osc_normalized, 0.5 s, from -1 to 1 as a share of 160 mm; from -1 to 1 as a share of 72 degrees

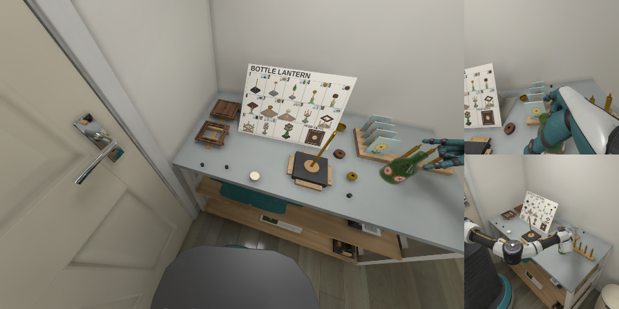R 491 -602 888, 39 68 -63, 89 -45 6, 68, tips 15 -9 124, 15 103 125, 6 44 74, -10 41 66, -22 39 59. Base. Head 4 46. Camera 136 -1 1320, 59 5 -81, 7 -100 -1

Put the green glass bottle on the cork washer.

[-0.196, -0.291, -0.501, 0.153, -0.058, -0.192, -0.42, 0.000, 0.000, 0.000, 0.000, 0.000, 0.000, 0.000, 0.000, 0.000, 0.000, 0.000, 0.000, 0.000, 0.000, 0.000, 0.000, 0.000, 0.000, 0.000, 0.000]
